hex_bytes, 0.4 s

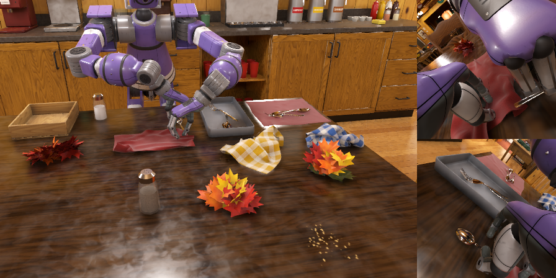R -112 482 1155, -1 100 0, 96 0 29, 8, tips 17 30 106, 18 64 108, 6 43 74, -10 40 66. L -102 490 1052, -13 99 -3, 95 13 27, 12, tips 15 -33 125, 21 -60 126, 4 -60 125, -13 -61 121. Base. Camera 1258, 0 44 90, 100 0 0

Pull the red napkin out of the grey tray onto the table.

7FE806822800800800EA3800800800800800800800800800800800800800800800800800800DF5800800800800800800800800800800800800800800800
